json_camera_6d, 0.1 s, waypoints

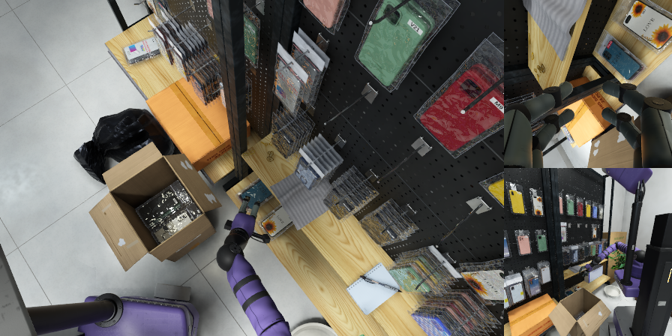R -4 135 1269, 22 -43 87, -23 85 48, 34, tips 18 -25 147, 18 25 147, -18 25 147, -18 -25 146. Camera 1801, 0 -30 -95
{"arm": {"position": [-0.004, 0.135, 1.269], "rotation": [0.949, 0.302, -0.089, -0.225, 0.849, 0.478], "gripper": 0.034, "thumb": [0.018, -0.025, 0.147], "index": [0.018, 0.025, 0.147], "middle": [-0.018, 0.025, 0.147], "ring": [-0.018, -0.025, 0.146]}}

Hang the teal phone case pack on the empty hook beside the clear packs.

{"arm": {"position": [-0.004, 0.137, 1.278], "rotation": [0.949, 0.302, -0.094, -0.221, 0.846, 0.486], "gripper": 0.034, "thumb": [0.018, -0.025, 0.146], "index": [0.018, 0.026, 0.146], "middle": [-0.018, 0.025, 0.147], "ring": [-0.018, -0.025, 0.146]}}
